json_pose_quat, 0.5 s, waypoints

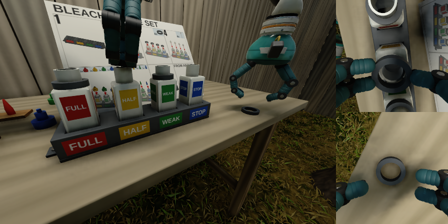R 509 -239 44, 1 2 -100, 47 88 2, 52, tips 0 -35 132, 12 34 133, -12 34 133. L 409 78 133, -8 14 -99, 95 32 -3, 37, tips 0 28 129, 12 -26 130, -12 -26 130. Base. Head 0 25. Camera 188 0 147, 91 0 -42, 0 -100 0
{"right": {"position": [0.509, -0.239, 0.044], "rotation": [0.004, 0.240, 0.971, 0.011], "gripper": 0.052, "thumb": [0.000, -0.035, 0.132], "index": [0.012, 0.034, 0.133], "middle": [-0.012, 0.034, 0.133]}, "left": {"position": [0.409, 0.078, 0.133], "rotation": [0.073, -0.583, -0.808, -0.037], "gripper": 0.037, "thumb": [0.000, 0.028, 0.129], "index": [0.012, -0.026, 0.130], "middle": [-0.012, -0.026, 0.130]}, "base": [0.000, 0.000, 0.000], "head": [-0.001, 0.428]}

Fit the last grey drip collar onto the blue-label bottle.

{"right": {"position": [0.509, -0.240, 0.000], "rotation": [0.004, 0.235, 0.972, 0.012], "gripper": 0.039, "thumb": [0.000, -0.029, 0.129], "index": [0.012, 0.025, 0.130], "middle": [-0.012, 0.026, 0.130]}, "left": {"position": [0.409, 0.080, 0.122], "rotation": [0.032, -0.586, -0.810, -0.006], "gripper": 0.022, "thumb": [0.000, 0.023, 0.127], "index": [0.012, -0.022, 0.129], "middle": [-0.012, -0.021, 0.129]}}
